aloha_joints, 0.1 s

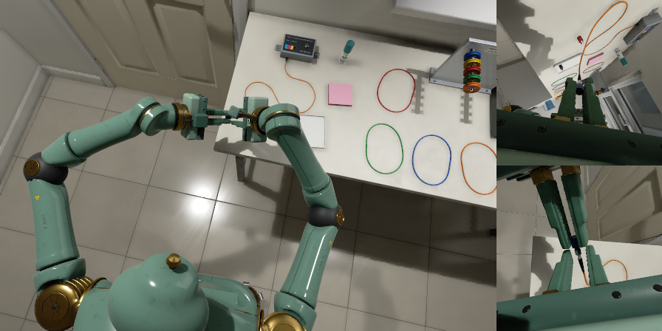R joints 95 19 -39 87 109 -111 -16, 670 -52 122, 33 58 -74, 87 11 48, 21. L joints 116 30 -81 92 -95 48 -61, 661 -25 131, 37 -78 -51, 80 -2 60, 11. Torso joints 125. Camera 302 -137 917, 28 4 -96, 16 -99 1
[2.022, 0.529, -1.420, 1.606, -1.652, 0.844, -1.058, 0.10, 1.660, 0.338, -0.682, 1.512, 1.895, -1.929, -0.281, 0.19, 0.125]

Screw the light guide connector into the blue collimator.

[2.025, 0.532, -1.425, 1.609, -1.649, 0.839, -0.539, 0.00, 1.598, 0.359, -0.652, 1.620, 1.777, -1.856, -0.269, 0.19, 0.124]
